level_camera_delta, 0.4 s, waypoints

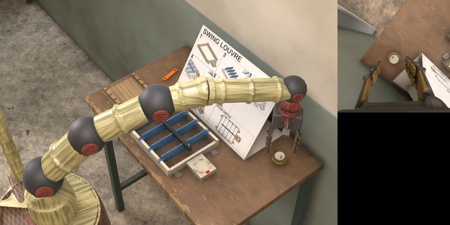R 321 1466 1164, -1 100 1, -98 -1 18, 71. Base. Camera 1551, -3 74 67, 100 4 0

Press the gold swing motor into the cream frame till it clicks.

R499512501499502500500 B500500500
